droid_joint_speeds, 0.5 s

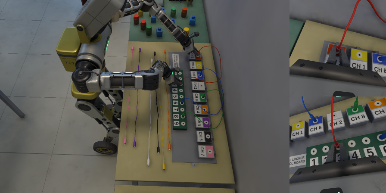R joints 91 -4 -128 84 43 -59 113, 519 54 52, 68 5 -73, 7 -100 0, 13. L joints 81 45 -112 76 44 -33 69, 634 315 58, 68 5 -73, 8 -100 0, 13. Torso joints 432. Base. Camera 381 -786 1205, -5 52 -85, 99 11 0

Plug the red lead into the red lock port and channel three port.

[-0.04, 0.07, 0.13, 0.05, -0.05, -0.10, -0.08, 1.00, 0.06, 0.03, -0.02, 0.07, 0.01, -0.04, 0.00, 1.00, 0.002, 0.000, 0.000, 0.000]
